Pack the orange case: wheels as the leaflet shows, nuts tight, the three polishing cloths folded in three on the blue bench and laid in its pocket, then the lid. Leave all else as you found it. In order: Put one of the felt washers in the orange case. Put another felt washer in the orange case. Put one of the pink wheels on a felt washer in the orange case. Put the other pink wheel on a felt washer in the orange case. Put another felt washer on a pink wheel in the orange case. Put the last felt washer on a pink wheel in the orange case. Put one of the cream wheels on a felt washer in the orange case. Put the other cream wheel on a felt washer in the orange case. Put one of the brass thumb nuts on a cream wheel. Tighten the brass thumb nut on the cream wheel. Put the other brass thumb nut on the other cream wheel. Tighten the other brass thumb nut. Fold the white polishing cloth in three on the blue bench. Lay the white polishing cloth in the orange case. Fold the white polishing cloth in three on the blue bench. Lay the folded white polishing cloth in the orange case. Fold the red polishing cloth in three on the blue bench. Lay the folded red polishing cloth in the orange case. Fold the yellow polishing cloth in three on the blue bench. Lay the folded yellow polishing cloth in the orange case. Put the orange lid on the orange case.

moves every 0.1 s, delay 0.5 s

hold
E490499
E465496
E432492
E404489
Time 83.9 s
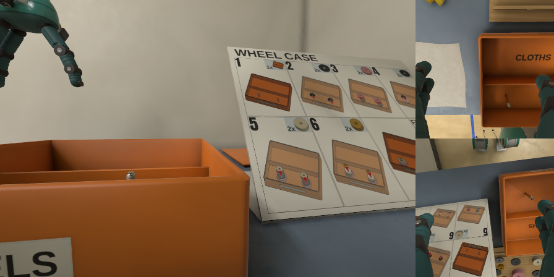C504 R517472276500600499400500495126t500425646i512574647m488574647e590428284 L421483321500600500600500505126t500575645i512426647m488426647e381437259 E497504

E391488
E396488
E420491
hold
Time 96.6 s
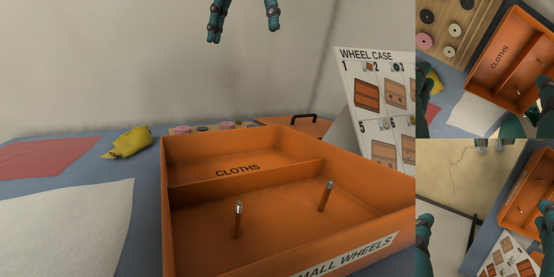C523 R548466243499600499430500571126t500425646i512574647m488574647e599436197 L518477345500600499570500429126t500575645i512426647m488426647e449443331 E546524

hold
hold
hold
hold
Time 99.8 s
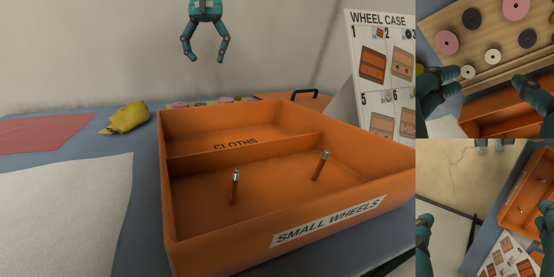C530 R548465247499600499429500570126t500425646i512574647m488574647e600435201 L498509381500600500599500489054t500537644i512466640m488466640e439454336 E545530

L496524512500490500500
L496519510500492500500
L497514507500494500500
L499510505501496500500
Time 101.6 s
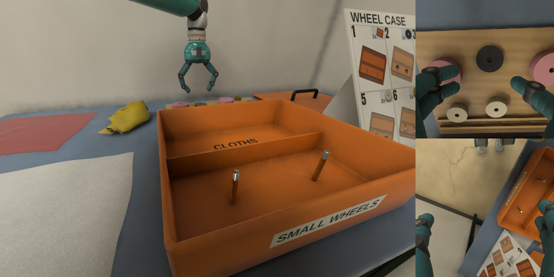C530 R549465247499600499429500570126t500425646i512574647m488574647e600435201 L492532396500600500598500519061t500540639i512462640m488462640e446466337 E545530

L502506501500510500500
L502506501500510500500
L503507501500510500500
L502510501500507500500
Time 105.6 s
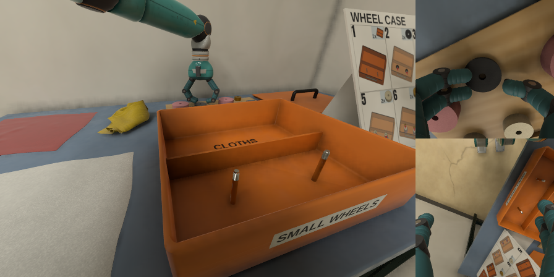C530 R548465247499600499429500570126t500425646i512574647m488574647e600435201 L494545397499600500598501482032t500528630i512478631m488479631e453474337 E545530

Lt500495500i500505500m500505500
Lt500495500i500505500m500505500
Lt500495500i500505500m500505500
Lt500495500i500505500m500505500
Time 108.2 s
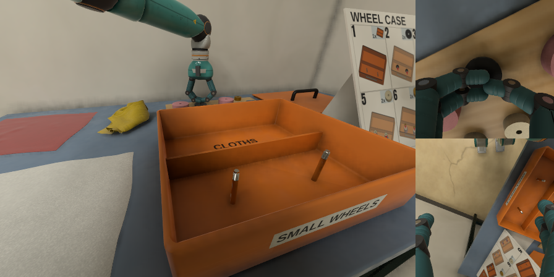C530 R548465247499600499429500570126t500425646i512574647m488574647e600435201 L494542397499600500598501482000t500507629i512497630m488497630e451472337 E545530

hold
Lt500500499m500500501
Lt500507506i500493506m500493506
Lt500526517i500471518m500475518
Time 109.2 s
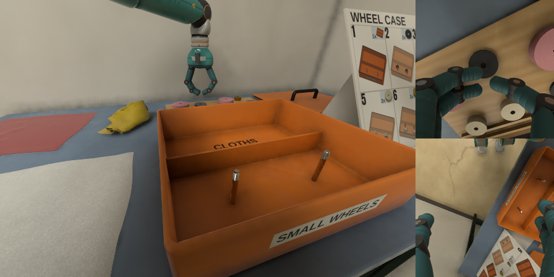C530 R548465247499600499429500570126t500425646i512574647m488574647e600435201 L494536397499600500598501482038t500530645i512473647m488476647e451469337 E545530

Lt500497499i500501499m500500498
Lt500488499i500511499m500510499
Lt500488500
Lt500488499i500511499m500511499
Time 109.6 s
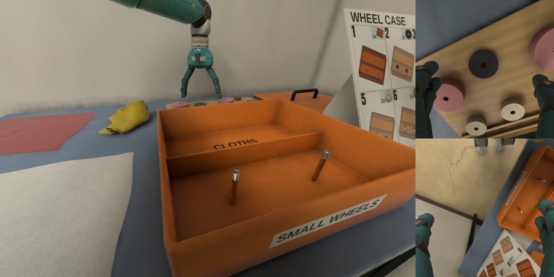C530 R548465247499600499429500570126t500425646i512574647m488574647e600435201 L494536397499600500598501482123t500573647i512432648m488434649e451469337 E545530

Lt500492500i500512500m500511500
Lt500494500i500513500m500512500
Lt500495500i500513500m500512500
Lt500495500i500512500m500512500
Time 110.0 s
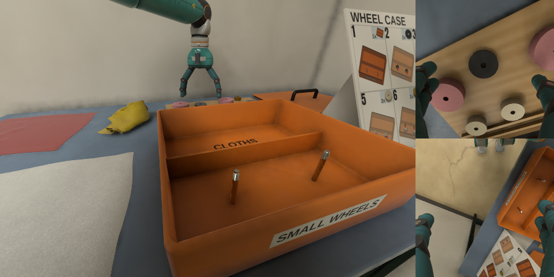C530 R548465247499600499429500570126t500425646i512574647m488574647e600435201 L494536397499600500598501482111t500565646i512437647m488437647e451469337 E545530

Lt500493500i500512500m500512500
Lt500492500i500505500m500505500
Lt500491500i500505500m500505500
Lt500490500m500504500
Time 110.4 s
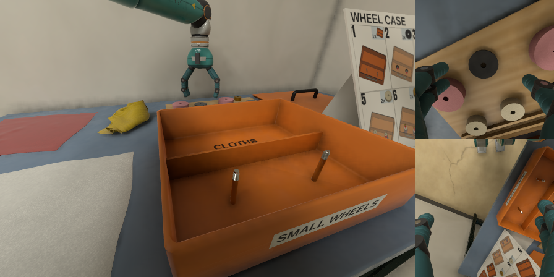C530 R548465247499600499429500570126t500425646i512574647m488574647e600435201 L494536397499600500598501482089t500556646i512451646m488450647e451469337 E545530

Lt500491500
Lt500499500i500504500m500504500
Lt500498500i500501500m500501500
Lt500497500i500503500m500503500
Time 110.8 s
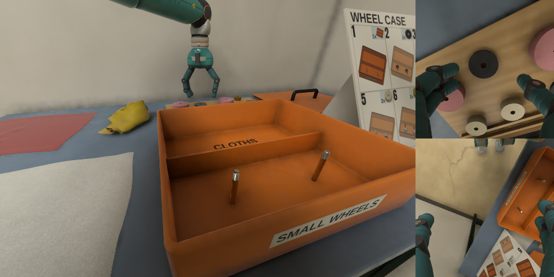C530 R548465247499600499429500570126t500425646i512574647m488574647e600435201 L494536397499600500598501482072t500549646i512460646m488459647e451469337 E545530

Lt500490499i500505499m500506499
L500501500t500499500i500501500m500501500
Lt500501500i500498500m500498500
L500502500t500503500
L500502500
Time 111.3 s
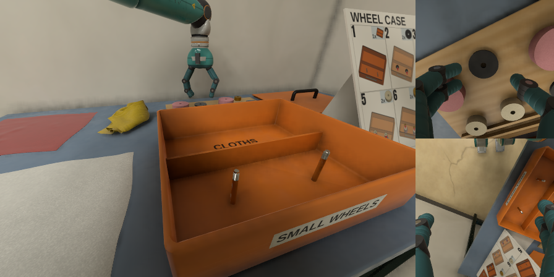C530 R548465247499600499429500570126t500425646i512574647m488574647e600435201 L494536397499600500598501482061t500541646i512464646m488463647e451469337 E545530

L500502500
L500502500
L500502500
L500502500
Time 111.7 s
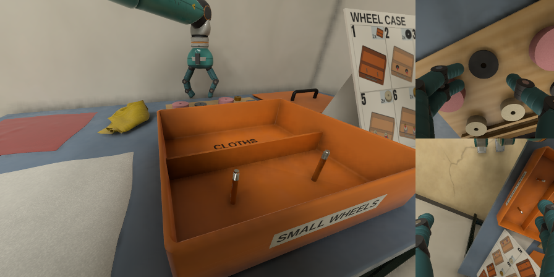C530 R548465247499600499429500570126t500425646i512574647m488574647e600435201 L494536397499600500598501482055t500537646i512466646m488465646e451469337 E545530

L500502500
L500502500
L500502500
L500502500
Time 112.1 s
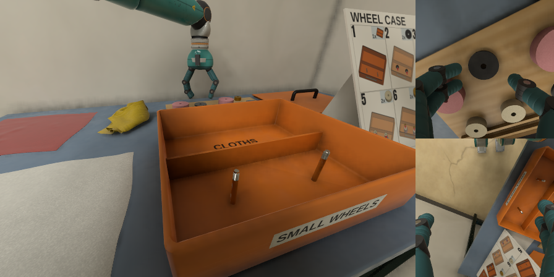C530 R548465247499600499429500570126t500425646i512574647m488574647e600435201 L494537397499600500598501482058t500538645i512464646m488463646e451470337 E545530

L499503500
hold
L500502500500500499500
L500502500
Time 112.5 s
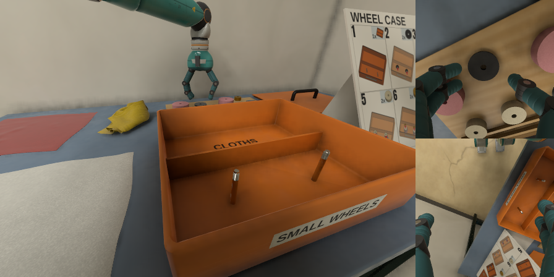C530 R548465247499600499429500570126t500425646i512574647m488574647e600435201 L494538397499600500598501482058t500538645i512464646m488463646e451470337 E545530

L500502500
L500502500
L500502500
hold
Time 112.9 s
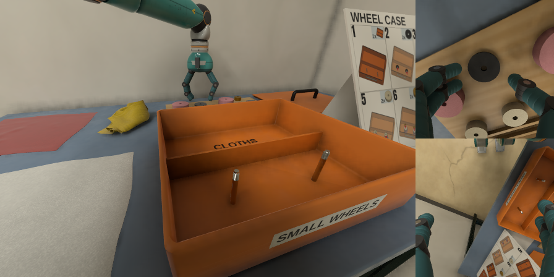C530 R548465247499600499429500570126t500425646i512574647m488574647e600435201 L494539397500600500598500482058t500538645i512464646m488463646e451471337 E545530

L500501500
hold
hold
hold
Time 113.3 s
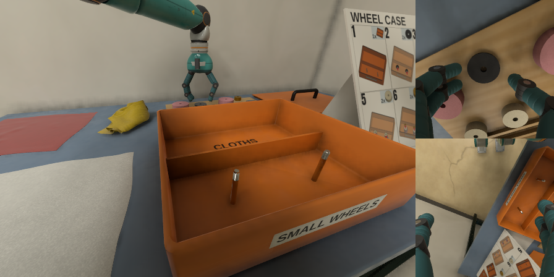C530 R548465247499600499429500570126t500425646i512574647m488574647e600435201 L494540397500600500598500482058t500538645i512464646m488463646e451471337 E545530

L500501500
L500502500
L500503500
L500503500
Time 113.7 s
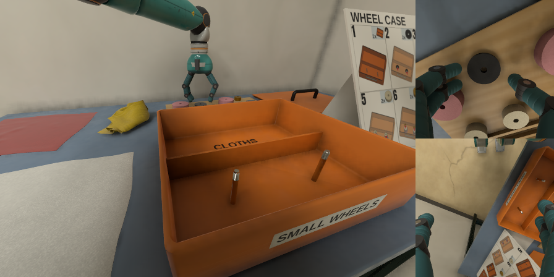C530 R548465247499600499429500570126t500425646i512574647m488574647e600435201 L494540397500600500598500482058t500538645i512464646m488463646e451471337 E545530

L500503500
L500503500
L500503500
L500503500
L500503500
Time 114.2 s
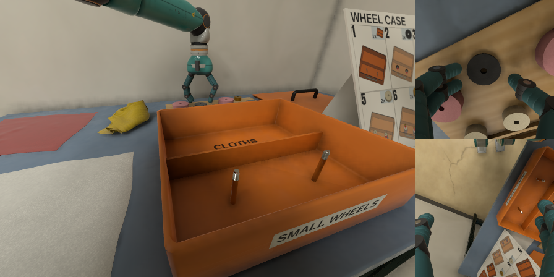C530 R548465247499600499429500570126t500425646i512574647m488574647e600435201 L494541397500600500598500482058t500538645i512464646m488463646e451472337 E545530

L500504500
L500504500
L500503500
L500500500
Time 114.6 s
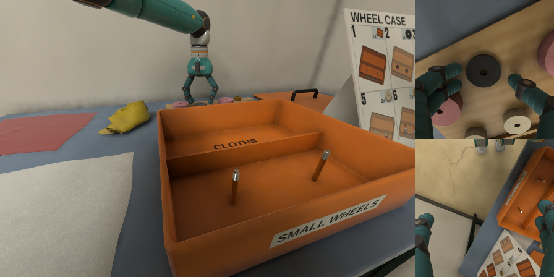C530 R548465247499600499429500570126t500425646i512574647m488574647e600435201 L494543397500600500598500482058t500538645i512464646m488463646e451472337 E545530

hold
hold
hold
hold
hold
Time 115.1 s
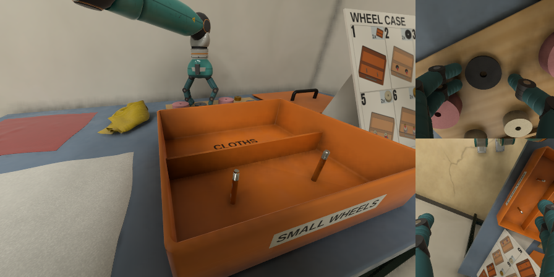C530 R549465247499600499429500570126t500425646i512574647m488574647e600435201 L494544397500600500598500482058t500538645i512464646m488463646e452473337 E545530

Lt500495500i500505500m500505500
Lt500488500i500512500m500512500
Lt500488500m500512500
Lt500499500i500501500m500501500
Lt500496499i500503499m500503499
Lt500495498i500504499m500502499
Lt500493498i500505499m500505499
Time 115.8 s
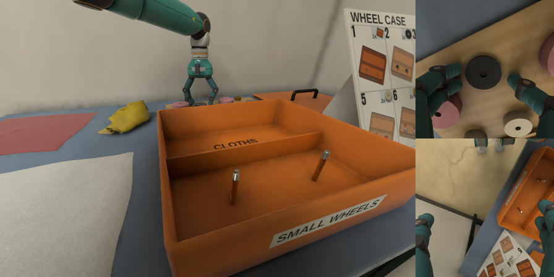C530 R548465247499600499429500570126t500425646i512574647m488574647e600435201 L494544397500600500598500482050t500534645i512467646m488467647e451473337 E545530

L500501500t500496499m500503500
Li500505500
Lt500497500i500504500m500502500
L500501500500500501500
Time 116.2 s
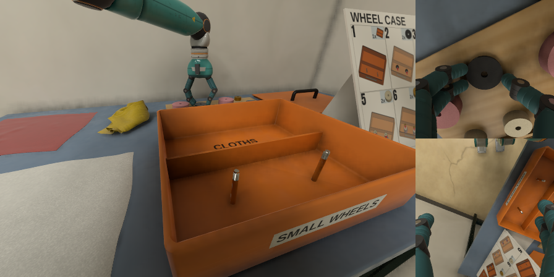C530 R548465247499600499429500570126t500425646i512574647m488574647e600435201 L494544397500600500598500482040t500529645i512472646m488472646e451473337 E545530

Lt500496500m500502500
Li500504499
Li500505499m500503499
Lt500496499
L500501500
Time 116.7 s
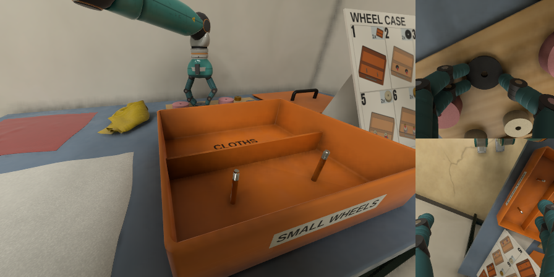C530 R548465247499600499429500570126t500425646i512574647m488574647e600435201 L494544397500600500598500482035t500526644i512473646m488475646e452473337 E545530

hold
hold
Lm500502500
hold
hold
L499502500
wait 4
L500503500
hold
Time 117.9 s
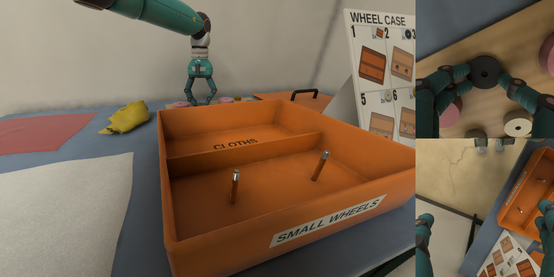C530 R548465247499600499429500570126t500425646i512574647m488574647e600435201 L494543397500600500598500482033t500525645i512474646m488477646e452473337 E545530

hold
L500502500
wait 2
L500501500
L500499500
L500497500
L500496500t500496499i500505499
L500496500t500496500i500504500m500503500
L500496500t500495499i500505499
L500496500t500494499m500503500
L500496500t500494498i500506498m500503499
Li500507498
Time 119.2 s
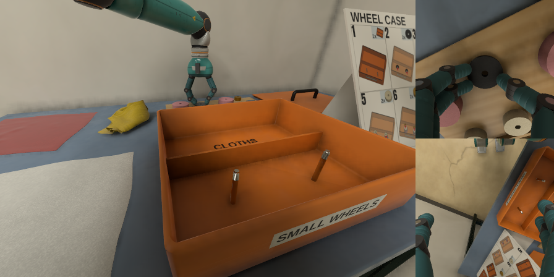C530 R548465247499600499429500570126t500425646i512574647m488574647e600435201 L494543397499600500598501482028t500523644i512477646m488478645e451472337 E545530

Lt500494498
hold
hold
L500498500
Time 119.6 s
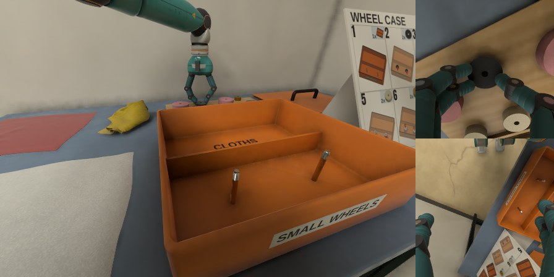C530 R548465247499600499429500570126t500425646i512574647m488574647e600434201 L494541397500600500598500482026t500522644i512476646m488481645e451471337 E545530

L500495499
L500492498
L500491497
L500489496
L501488495
L502488492
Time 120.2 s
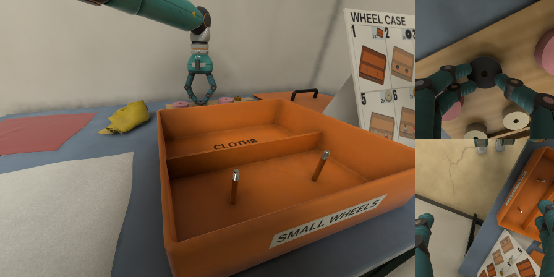C530 R548465247499600499429500570126t500425646i512574647m488574647e600435201 L494540397499600500598500482025t500521644i512476646m488482645e451471337 E545530

L502488489
L501488486
L502488482
L503489478
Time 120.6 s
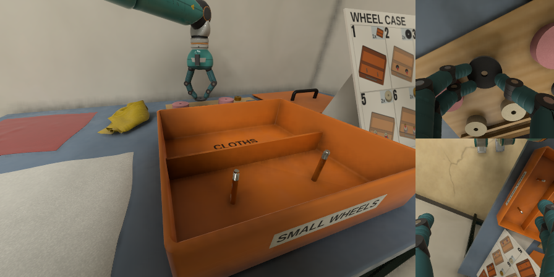C530 R548465247499600499429500570126t500425646i512574647m488574647e600435201 L494536396499600500598501482025t500521644i512476646m488482645e449469337 E545530

L503489476500500500500
L503488474
L504487472
L504487472
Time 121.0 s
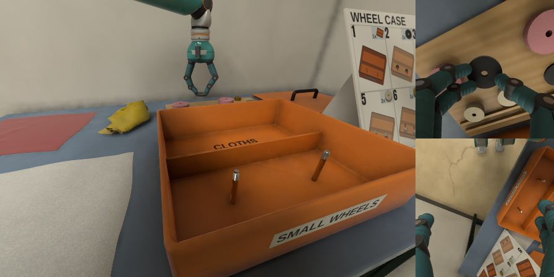C530 R548465247499600499429500570126t500425646i512574647m488574647e600435201 L495530390500600500598500482025t500521644i512476646m488482645e442464337 E545530

L504488472
L504489472
L503489472500500500500
L503491472
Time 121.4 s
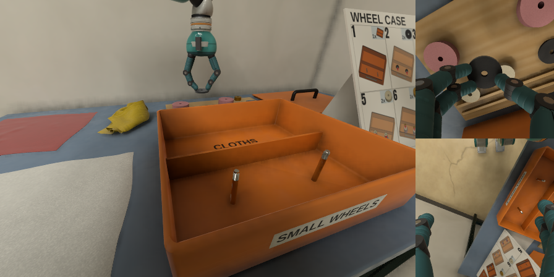C530 R548465247499600499429500570126t500425646i512574647m488574647e600435201 L496526381499600500598501482025t500521644i512476646m488482645e436461336 E545530

L504493471
L505495470
L504496471
L504498470
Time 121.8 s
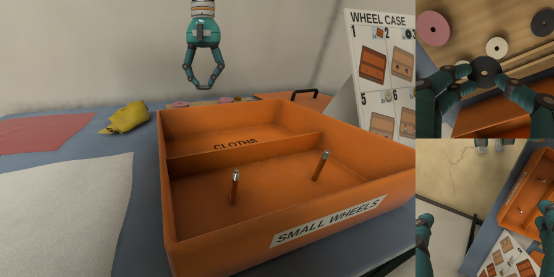C530 R548465247499600499429500570126t500425646i512574647m488574647e600435201 L498520366500600500598500482025t500521644i512476646m488482645e430456335 E545530

L504498470
L504498470
L504498470e501494499
L504498470
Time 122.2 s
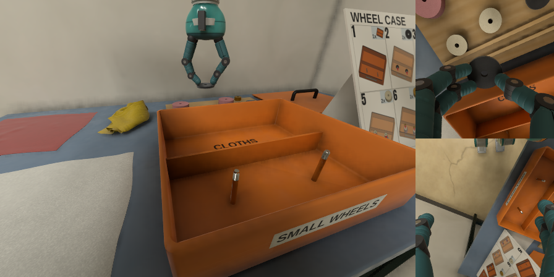C530 R549465247499600499429500570126t500425646i512574647m488574647e600435201 L500517353500600500598500482025t500521644i512476646m488482645e428455334 E545530

L504497470
L504498469500500500500
L504498469
L504498469
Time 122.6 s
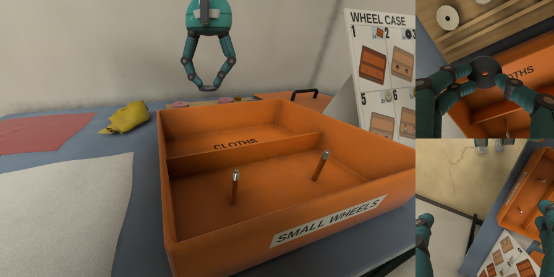C530 R548465247499600499429500570126t500425646i512574647m488574647e600435201 L501516340500600500598501482025t500521644i512476646m488482645e427453334 E545530

L504498470
L505498470
L505498470
L505498471
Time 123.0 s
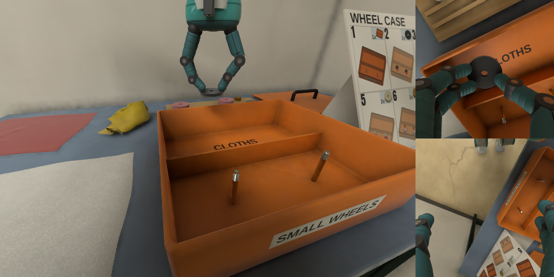C530 R549465247499600499429500570126t500425646i512574647m488574647e600435201 L503515328500600500598500482025t500521644i512476646m488482645e429453334 E545530

L505498472
L505499474
L504499476
L504499478499500499500e515496500
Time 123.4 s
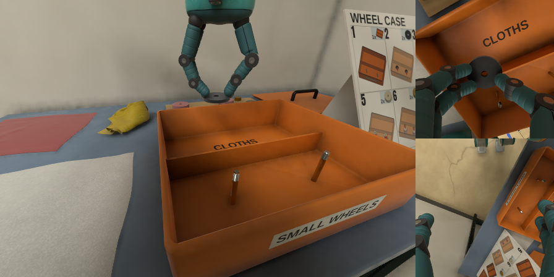C530 R548465247499600499429500570126t500425646i512574647m488574647e600435201 L505514314499600500598501482025t500521644i512476646m488482645e433452335 E545530

L503499480
L503500483
L503499485
L503499487
